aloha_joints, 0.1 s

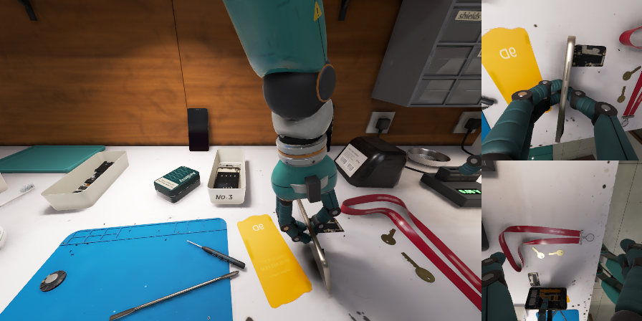R joints 47 95 -46 123 -91 76 40, 352 -375 893, 0 0 -100, -100 -5 0, 126, tips 0 -90 137, 12 88 138, -12 88 138. L joints 128 2 -138 84 -21 19 -37, 410 -116 798, 2 -23 -97, 4 -97 23, 0, tips 0 9 145, 12 -5 147, -12 -7 147. Torso joints 470. Base. Head -1 29. Camera 199 -1 1047, 88 -1 -48, -1 -100 0
[2.229, 0.036, -2.403, 1.469, -0.360, 0.328, -0.645, 0.00, 0.000, 0.009, 0.145, 0.012, -0.005, 0.147, -0.012, -0.007, 0.147, 0.819, 1.653, -0.794, 2.145, -1.589, 1.329, 0.704, 1.00, 0.000, -0.090, 0.137, 0.012, 0.088, 0.138, -0.012, 0.088, 0.138, 0.470, 0.000, 0.000, 0.000, -0.010, 0.498]

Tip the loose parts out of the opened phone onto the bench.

[2.230, 0.034, -2.403, 1.469, -0.359, 0.327, -0.645, 0.00, 0.000, 0.000, 0.141, 0.012, 0.004, 0.142, -0.012, 0.000, 0.144, 0.819, 1.654, -0.794, 2.145, -1.589, 1.329, 0.703, 1.00, 0.000, -0.090, 0.137, 0.012, 0.088, 0.138, -0.012, 0.088, 0.138, 0.470, 0.000, 0.000, 0.000, -0.010, 0.495]
